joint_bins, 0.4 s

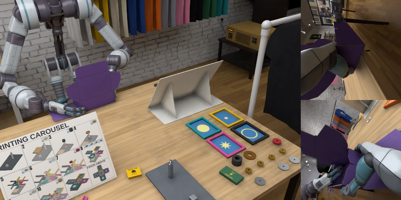R joints 20 31 -15 98 108 -40 19, 624 -105 44, -6 100 0, 98 6 -18, 119, tips 21 -19 145, 29 145 141, 8 150 140. L joints 28 32 -27 117 38 -49 -69, 664 101 29, 79 6 -61, -5 100 2, 4, tips 19 -47 153, 28 -70 154, 6 -71 154. Torso joints 520. Base. Camera 2092 -444 907, -74 43 -52, 52 85 -4

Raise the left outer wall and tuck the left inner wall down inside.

127 128 128 129 129 128 127 255 128 128 128 128 128 128 128 128 128 139 128 130 132 141 98 140 0 127 137 132 128 122 131 128 125 129 129 128 128 128
